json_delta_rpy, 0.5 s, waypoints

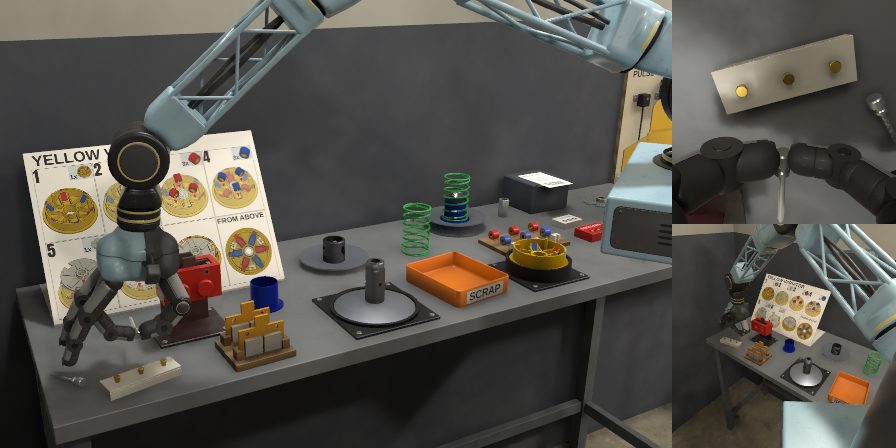R 778 462 50, 7 7 -99, 63 77 10, 4, tips 0 -15 156, 30 95 176, 0 12 159, -30 95 176. Camera 69 1185 568, 44 -84 -33, -89 -46 0

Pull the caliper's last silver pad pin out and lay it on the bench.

{"arm": {"position": {"x": 38.4, "y": 21.5, "z": -41.0}, "rotation": {"roll": 3.5, "pitch": -1.6, "yaw": -2.4}, "grip": 0.00, "thumb": {"thumb_x": 0.0, "thumb_y": 20.8, "thumb_z": -15.0}, "index": {"index_x": 0.0, "index_y": -0.4, "index_z": 0.2}, "middle": {"middle_x": 0.0, "middle_y": -34.8, "middle_z": -28.1}, "ring": {"ring_x": 0.0, "ring_y": -0.4, "ring_z": 0.2}}}
